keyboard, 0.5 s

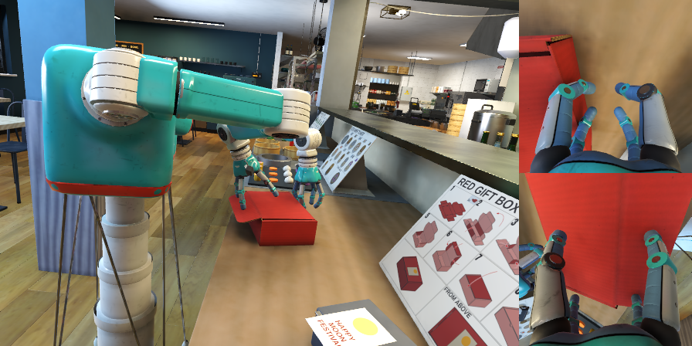R 20 319 939, 41 91 8, -78 29 56, 126, tips 0 -73 124, 72 0 124, 0 72 123, -73 0 123. L 197 357 1002, 13 99 -7, 56 -2 83, 42, tips 0 27 123, 27 0 123, 0 -28 123, -28 0 123. Base. Camera 1180, 3 26 97, 100 -10 0

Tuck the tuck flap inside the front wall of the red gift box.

R> a22 f27 s5 i1 l4 L> middle 0 0 -1
